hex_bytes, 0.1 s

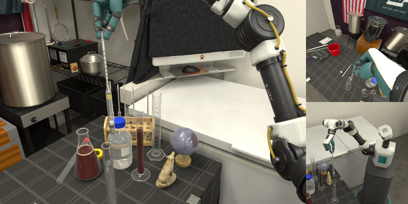R -125 121 614, -18 88 -43, -92 0 39, 0, tips 15 35 124, 17 53 126, 6 44 71, -10 40 63, -21 39 57. Camera 744, 0 45 89, 100 0 0

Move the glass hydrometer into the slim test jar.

74E80A7A27D480384EFFF800800800800800800800800800800800800800800800
